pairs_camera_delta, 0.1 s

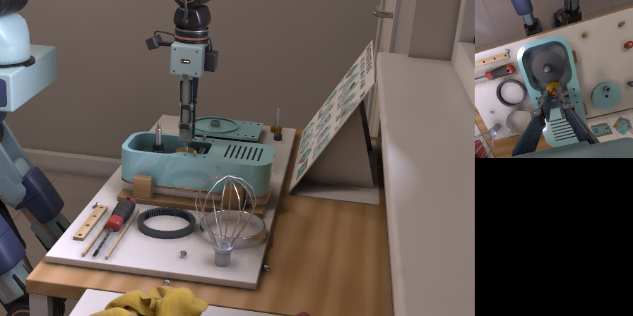R -100 -56 1526, -7 93 36, 15 -35 92, 16. Base. Camera 1366, 6 -93 -35

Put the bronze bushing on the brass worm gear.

position x=+0 y=+1 z=+1 grip=-5 | base forward=+0 left=+0 turn_left=+0.0
